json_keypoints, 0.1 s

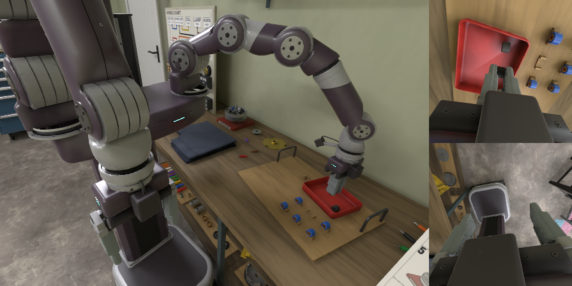R 377 -170 236, 0 0 -100, 0 -100 0, 94. L 527 382 79, -1 -1 -100, -32 -95 1, 14. Base. Camera 627 -252 555, -61 60 -51, 70 72 1
{"right": {"points": [376.9, -170.2, 355.6, 376.7, -113.3, 235.6, 376.7, -227.3, 235.6]}, "left": {"points": [528.4, 382.3, 199.4, 521.9, 365.7, 79.5, 532.6, 397.6, 79.3]}, "base": [0.0, 0.0, 0.000]}

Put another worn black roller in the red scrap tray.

{"right": {"points": [376.7, -170.4, 355.6, 376.6, -113.4, 235.6, 376.6, -227.4, 235.6]}, "left": {"points": [527.9, 382.1, 190.2, 524.2, 371.9, 70.3, 531.0, 390.8, 70.1]}, "base": [0.0, 0.1, 0.000]}
